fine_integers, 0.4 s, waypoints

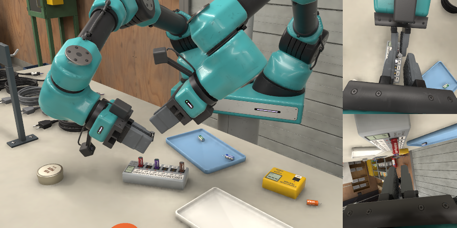R 774 -64 85, -19 83 -52, -97 -23 -1, 8. L 769 -25 137, 7 -74 -67, -100 -10 0, 18. Camera 1389 225 435, -86 -32 -39, -35 94 -1
77400,-6431,8533,-18076,14256,10161,840,76921,-2526,13699,18242,-16538,8109,1840

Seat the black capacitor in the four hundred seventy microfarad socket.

77491,-6646,8435,-17853,14389,10458,0,76947,-3765,13573,18241,-16522,8142,1840
